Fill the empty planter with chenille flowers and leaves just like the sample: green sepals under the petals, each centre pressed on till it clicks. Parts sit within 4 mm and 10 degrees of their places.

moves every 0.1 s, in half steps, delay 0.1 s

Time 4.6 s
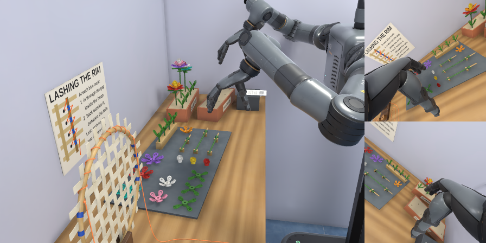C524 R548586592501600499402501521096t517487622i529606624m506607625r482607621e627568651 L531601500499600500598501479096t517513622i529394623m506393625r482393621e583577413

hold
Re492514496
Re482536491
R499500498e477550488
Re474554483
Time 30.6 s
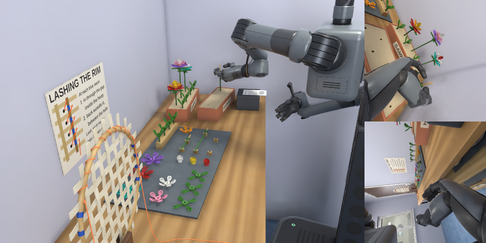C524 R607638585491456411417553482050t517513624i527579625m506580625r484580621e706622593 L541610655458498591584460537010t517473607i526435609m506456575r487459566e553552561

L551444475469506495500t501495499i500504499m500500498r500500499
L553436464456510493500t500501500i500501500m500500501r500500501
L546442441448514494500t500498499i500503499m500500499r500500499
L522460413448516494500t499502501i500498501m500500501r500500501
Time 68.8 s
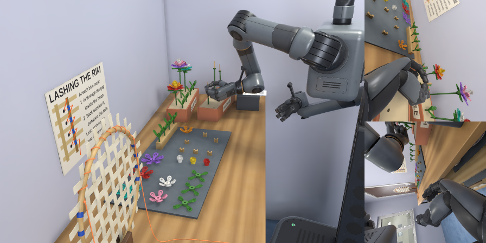C524 R607638585491456411417553482050t517513624i527579625m506580625r484580621e706622593 L519620613425494565562459567000t517463608i524450610m506456568r487458560e550547557

hold
hold
hold
Lt500498499i500503498
Lt500501500i500501500
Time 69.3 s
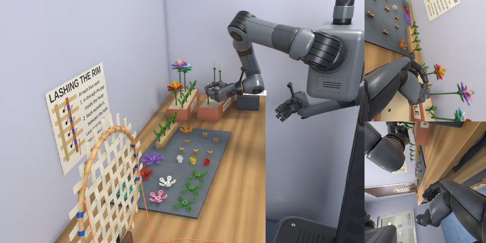C524 R607638585491456411417553482050t517513624i527579625m506580625r484580621e706622593 L519621613425494565562459567000t517463608i524449610m506456568r487458560e550547557

Li500499500
Lt500502500i500498500
Lt500502500i500497500
Lt500504500i500495500m500500501r500500501
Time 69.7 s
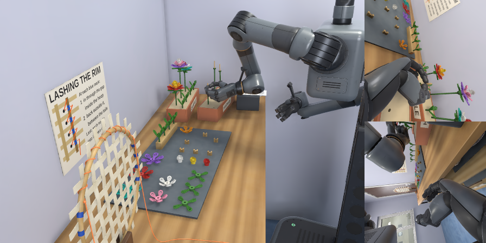C524 R607638585491456411417553482050t517513624i527579625m506580625r484580621e706622593 L519621613425494565562459567000t517465608i524448610m506456568r487458560e550547557

Lt500508500i501489499m500500503r500501503
Lt500510500i501487499m500500505r500501504
Lt500506500r500501504
Lt500502500m500500503r500501503
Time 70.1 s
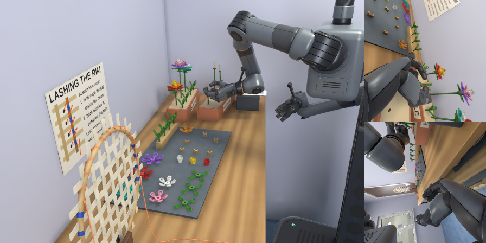C524 R607638585491456411417553482050t517513624i527579625m506580625r484580621e706622593 L519621613425494565562459567012t517474608i526435609m506456573r487459564e550547557

Li500499500m500500502
Lr500500501
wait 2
L515494487t500499500
L527490472499498498500t501495498i500504498m500500499
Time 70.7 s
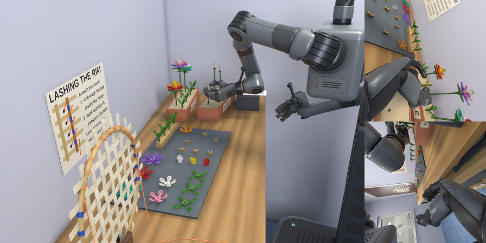C524 R607638585491456411417553482050t517513624i527579625m506580625r484580621e706622593 L520621613425494565562459567012t517474608i526434609m506456575r487460566e550546557

L526488469498496486500t501498500i500502500m500500501
L514488466498492473500t501497499i500503499m500501500
L489490453498486461500t501492497i500507497m500500497r500500498
L464496440497484453500t499500500i500500501m500500499r500500501
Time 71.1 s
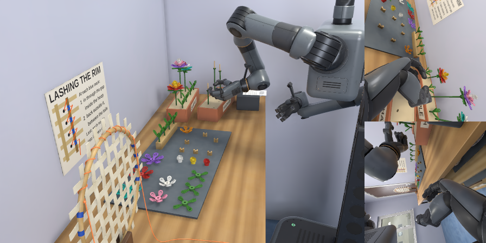C524 R607638585491456411417553482050t517513624i527579625m506580625r484580621e706622593 L524619605422506562552452570007t518470607i525437608m506457575r487460566e545539548

L442504431499484450500t500497499i500503499m500500499r500500499
L428510427500484449500t499503502i500497502m500500502r500500501
L419514425500482449500
L415516426503482451500r500500501
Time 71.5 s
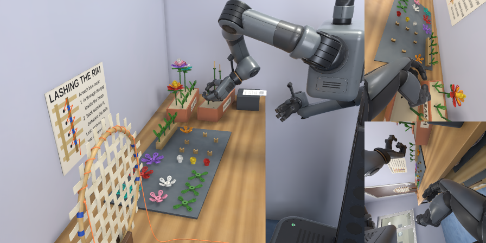C524 R607638585491456411417553482050t517513624i527579625m506580625r484580621e706622593 L513620592422532553525439575003t518468606i525440607m506456574r487460566e537535528

L417520430503484451500i500499501
L419524438503484451500
L427528450505484450500
L437530461507486451500
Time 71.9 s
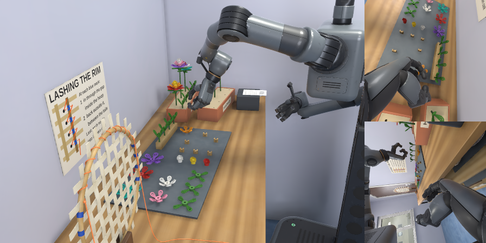C524 R607638585491456411417553482050t517513624i527579625m506580625r484580621e706622593 L496626576433559544491434574006t517470607i525437609m506456575r487460567e534538503

L454526475507488458500
L471522488506490467500
L484514497505494475500
L492508501503496484500
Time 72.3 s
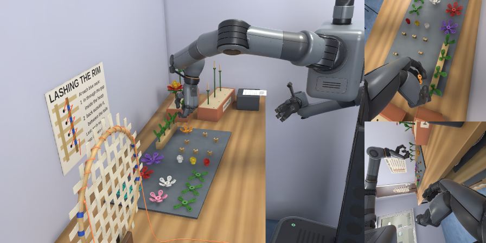C524 R606638585491456411417553482050t517513624i527579625m506580625r484580621e706622593 L485633570452577542460438568006t517470608i525437609m506456575r487460567e532547497

L496504501502498493500
hold
hold
hold
hold
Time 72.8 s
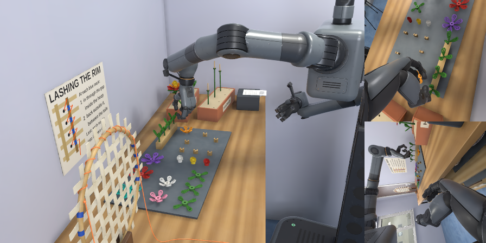C524 R607638585491456411417553482050t517513624i527579625m506580625r484580621e706622593 L485633570456579542456440567006t517470608i525437609m506456575r487460567e532548498

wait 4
L497508503
L493516504e498502513
L492520507
L490518507
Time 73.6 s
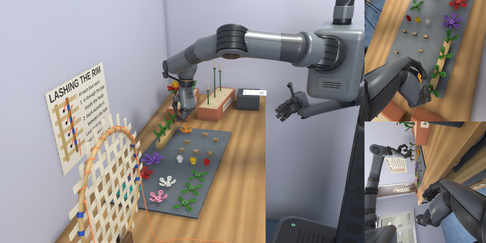C524 R607638585491456411417553482050t517513624i527579625m506580625r484580621e706622593 L484636571456579542456440567006t517470608i525437609m506456575r487460567e531549499

L492518509
L492514507
L496510506
L495506504
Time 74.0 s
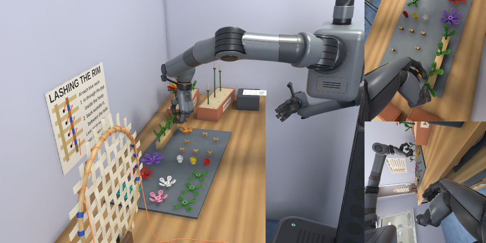C524 R607638585491456411417553482050t517513624i527579625m506580625r484580621e706622593 L482639573456579542456440567006t517470608i525437609m506456575r487460567e531551502

L499504503
hold
L500500500
hold
Lt500497500i500503500
Lt500495500i499505500
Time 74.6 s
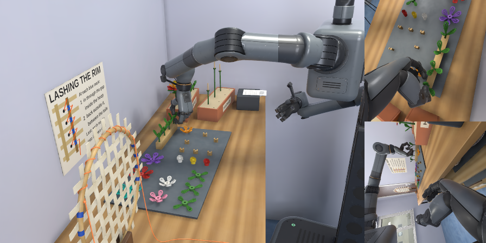C524 R607638585491456411417553482050t517513624i527579625m506580625r484580621e706622593 L481640573456579543456440567006t517470608i525437609m506456575r487460567e530552503

hold
Lt500497500i499505500
Lt500498500i499505500
Lt500498500i499505500
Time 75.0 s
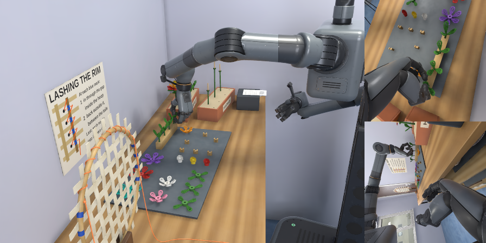C524 R607638585491456411417553482050t517513624i527579625m506580625r484580621e706622593 L481640573456579543456440567000t517465608i525442609m506456575r487460567e530552503

Lt500497500i499505500
Lt500499500i500502500
Lt501499499i500502498m500500499r500500499
Lt501498498i500502497m500500497r500500497
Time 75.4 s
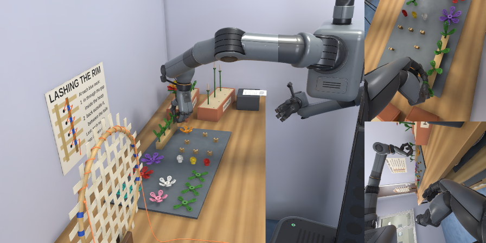C524 R607638585491456411417553482050t517513624i527579625m506580625r484580621e706622593 L481640573456579542456440567000t517464608i524447610m506456575r487460567e530552503

Lt501496498i500504498
Lm500500497r500500497
Lm500500497r500500497
Lm500500497r500500497
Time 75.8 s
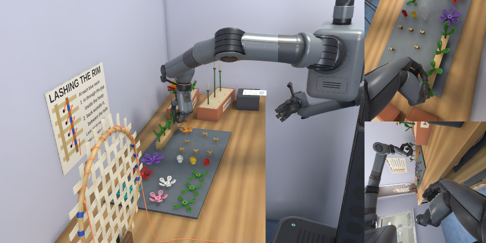C524 R607638585491456411417553482050t517513624i527579625m506580625r484580621e706622593 L481640573456579542456440567000t517464607i524447609m506456571r487460563e530552503

Lm500500497
L500498500
L500490500m500500498r500499499
L500478500
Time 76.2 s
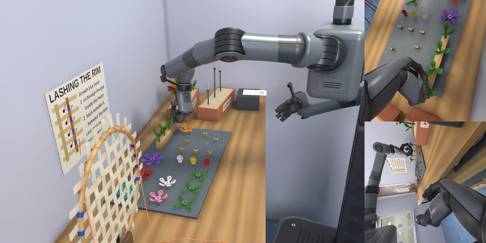C524 R607638585491456411417553482050t517513624i527579625m506580625r484580621e706622593 L481640573456579542456440567000t517464607i524448609m506456568r487460561e530552503

L501462502
L505452503502500499500
L529452512501502497500
L555454522501506497500
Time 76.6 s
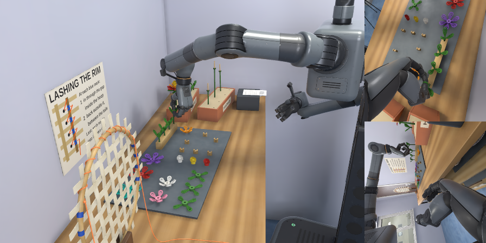C524 R607638585491456411417553482050t517513624i527579625m506580625r484580621e706622593 L482632573456579543456439566000t517464607i524448609m506456567r487459560e531548501

L576460534502506499500
L588466545502504499500
L594472550499504498500
L596478551499504498500
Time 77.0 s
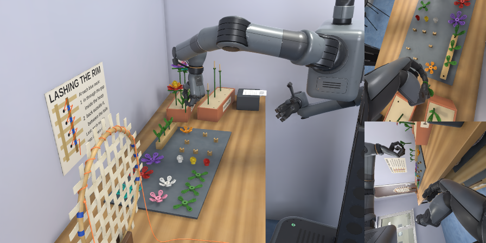C524 R607638585491456411417553482050t517513624i527579625m506580625r484580621e706622593 L500623582458579546458439567000t517464607i524448609m506456567r487459560e533541502

L596484555500504500500e505476542
L591488555500504500500
L579496550497504499500
L562506541497504499500
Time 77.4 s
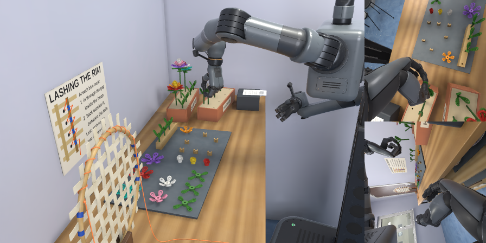C524 R607638585491456411417553482050t517513624i527579625m506580625r484580621e706622593 L518620592459579547460439569000t517464607i524448609m506456567r487459560e534538509

L536516528500504500500
L515522514
L503514503
L500504500
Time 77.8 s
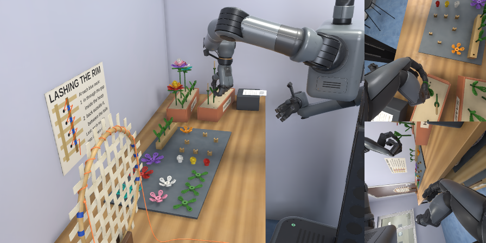C524 R607638585491456411417553482050t517513624i527579625m506580625r484580621e706622593 L527623599460579547462440570000t517464607i524448609m506456567r487459560e534539517

hold
hold
hold
hold
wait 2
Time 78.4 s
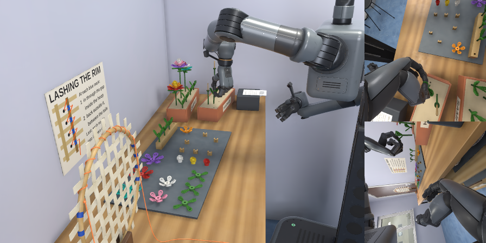C524 R607638585491456411417553482050t517513624i527579625m506580625r484580621e706622593 L527623599461579547462440570000t517464607i524448609m506456567r487459560e534539517

hold
L500504500495494497500
L497508499492488496500
L498510501492488496500
L498510501495490497500
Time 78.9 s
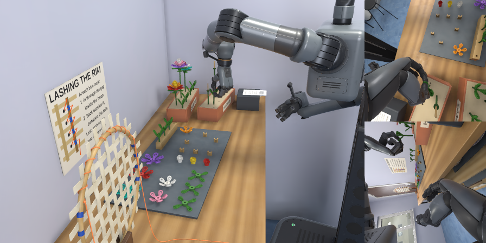C524 R607638585491456411417553482050t517513624i527579625m506580625r484580621e706622593 L527624599460581543458442570000t517464607i524448609m506456567r487459560e534540519

L500506500
hold
hold
L500500500
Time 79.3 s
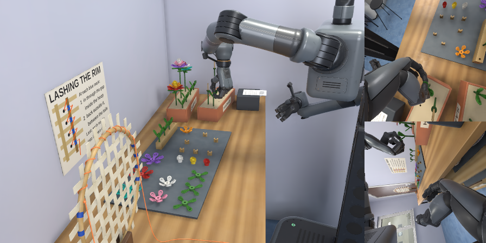C524 R607638585491456411417553482050t517513624i527579625m506580625r484580621e706622593 L527625599459582539454444569000t517464607i524448609m506456567r487459560e533541520

L500502500
L500504500
L502504499
L500504500
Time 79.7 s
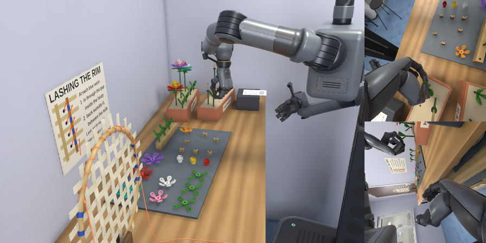C524 R607638585491456411417553482050t517513624i527579625m506580625r484580621e706622593 L527626599459582539454444569000t517464607i524448609m506456567r487459560e533541521

L500504500
L500504500
L500504500
L500506500
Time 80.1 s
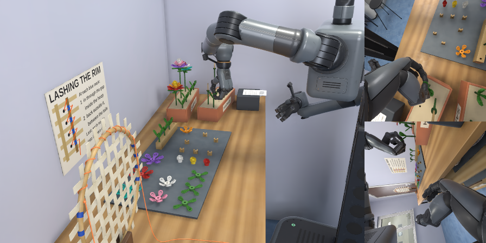C524 R607638585491456411417553482050t517513624i527579625m506580625r484580621e706622593 L527627599459582539454444569000t517464607i524448609m506456567r487459560e533542521

L500508500
L499508498
L499508498
L502510499
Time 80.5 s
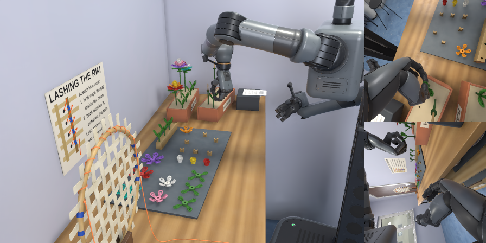C524 R607638585491456411417553482050t517513624i527579625m506580625r484580621e706622593 L527629599459582539454444569000t517464607i524448609m506456567r487459560e533543521

L502510499
L500510500
L500510500
L500510500
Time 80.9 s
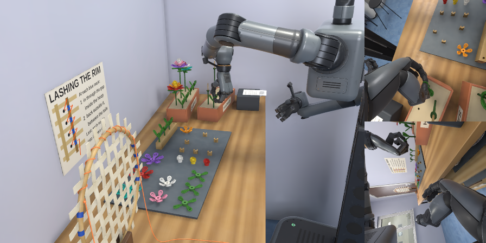C524 R607638585491456411417553482050t517513624i527579625m506580625r484580621e706622593 L527631599459582539454444569000t517464607i524448609m506456567r487459560e533544522

L500508500
L500508500
L500508500
L500508500
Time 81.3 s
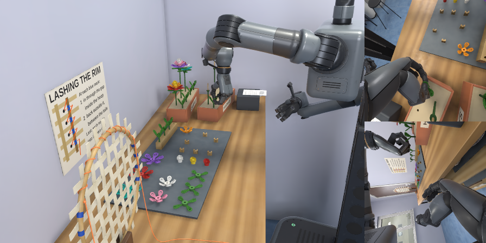C524 R607638585491456411417553482050t517513624i527579625m506580625r484580621e706622593 L527633599459582539454444569000t517464607i524448609m506456567r487459560e533544522

L500506500
hold
hold
hold
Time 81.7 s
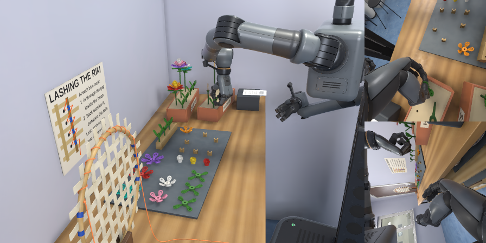C524 R607638585491456411417553482050t517513624i527579625m506580625r484580621e706622593 L527634599459582539454444569000t517464607i524448609m506456567r487459560e533545522

Lt500499500i500502499
Lt501500500i500501500
Lt500501500i500499500
Lt500502500i500498500
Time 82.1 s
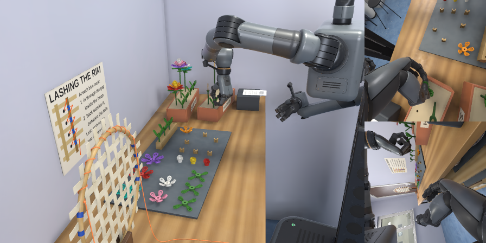C524 R607638585491456411417553482050t517513624i527579625m506580625r484580621e706622593 L527634599459582539454444569000t517464608i524447610m506456567r487459560e533545522

Lt500502500i500497500
Lt500503500i500497500
Lt500506500i501491500m500500503r500501503
Lt500504500m500500505r500501504
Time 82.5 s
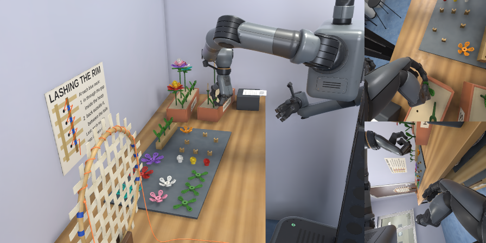C524 R607638585491456411417553482050t517513624i527579625m506580625r484580621e706622593 L527634599459582539454444569002t517468608i525443610m506456567r487459561e533545522

Lm500500506r500501505
Li500499500m500500505r500500504
hold
hold
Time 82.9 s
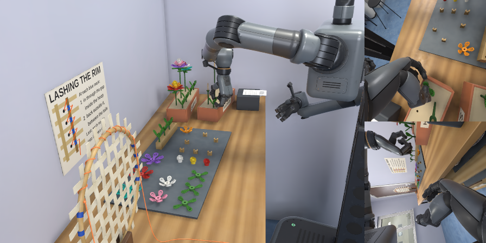C524 R607638585491456411417553482050t517513624i527579625m506580625r484580621e706622593 L527634599459582539454444569007t517470608i525437609m506456574r487460566e533545522

L508484491
L513466481
L496458468
L468458454499502498500
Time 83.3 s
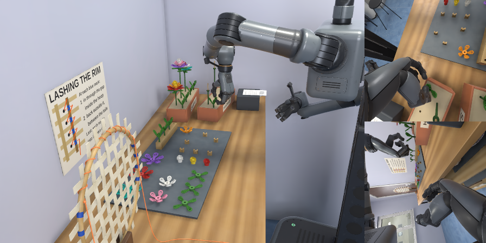C524 R607638585491456411417553482050t517513624i527579625m506580625r484580621e706622593 L527628595459582539455444569007t517470608i525438609m506456574r487460566e533541517

L442466437
L423476424499502498500e503488423
L417486418499502496500e506492422
L419490417501502496500e509500424
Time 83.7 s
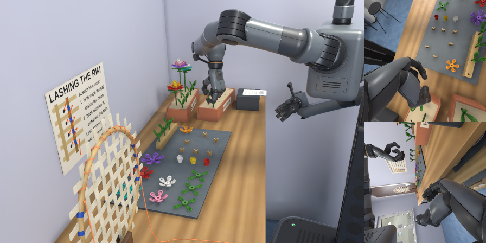C524 R606638585491456411417553482050t517513624i527579625m506580625r484580621e706622593 L512622579462583540455445570007t517470608i525438609m506456574r487460566e534539500

L420496416501502497500e511506429
L418500415501502497500e511508437
L418502415501504496500e512510446
L422504414503504495500e512512452
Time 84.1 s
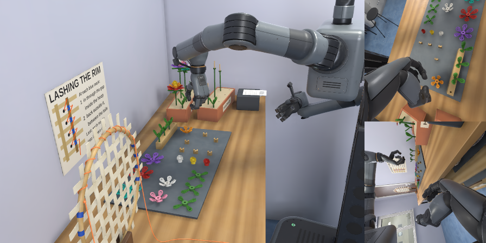C524 R607638585491456411417553482050t517513624i527579625m506580625r484580621e706622593 L495622560465584542454446571007t517470608i525438609m506456574r487460566e536541486

L421506412503502495500
L423510411502504493500
L425516411503506491500
L430522413505506488500
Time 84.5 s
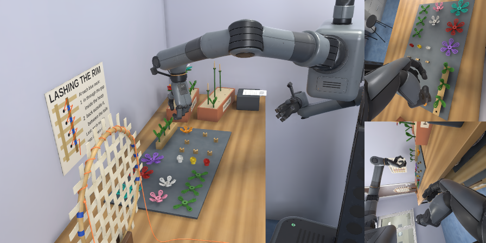C524 R607638585491456411417553482050t517513624i527579625m506580625r484580621e706622593 L478624540472585545453447571007t517470608i525438609m506456574r487460566e538545478

L442530426506506487500
L460536441508508485500
L479532469506508487500
L493526492505506490500
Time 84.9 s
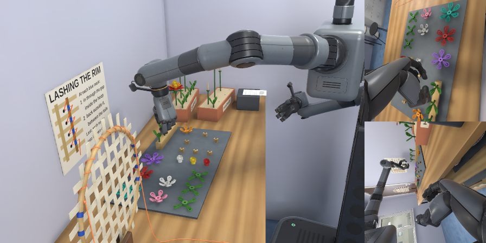C524 R606638585491456411417553482050t517513624i527579625m506580625r484580621e706622593 L469631528485584551451448570007t517470608i525438609m506456574r487460566e537552479

L501514502
L503504501502500499500
L503500501
L500500500500500500500
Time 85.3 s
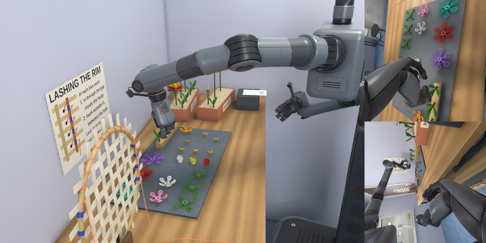C524 R607638585491456411417553482050t517513624i527579625m506580625r484580621e706622593 L470633528487584553451448570007t517470608i525438609m506456574r487460566e536553479

hold
hold
hold
hold
hold
